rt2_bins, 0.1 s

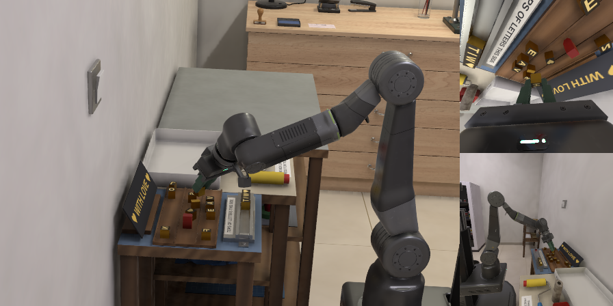R 551 -85 889, 42 -40 -81, 69 73 0, 21. Base. Camera 453 1638 1711, 2 -92 -39, -100 -4 4

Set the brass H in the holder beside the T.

0 110 127 128 127 128 95 224 128 128 128
